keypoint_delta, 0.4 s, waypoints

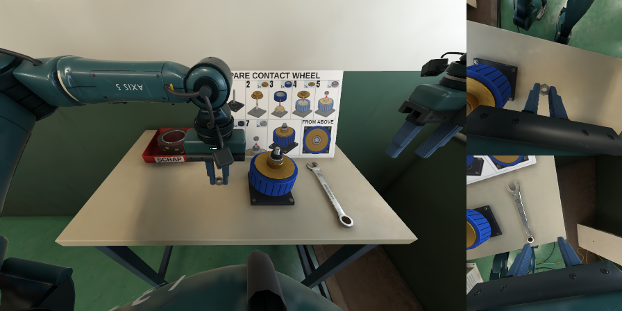R 355 194 246, 0 100 0, 100 0 0, 53. L -33 275 244, 0 100 0, -100 0 0, 18. Base. Head 8 40. Camera 383, 0 64 77, 100 0 0

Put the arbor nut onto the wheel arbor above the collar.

R500500500 L514431506506500487490500511 B500500500
